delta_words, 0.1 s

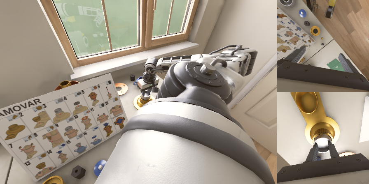R 46 442 450, -7 99 13, -86 0 -51, 33. L -361 206 -31, 0 100 0, -41 0 -91, 110. Base. Head -66 43. Camera 526, 0 69 73, 100 0 0

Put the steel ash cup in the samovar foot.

R down 5 open 10 L right 0 B500500500
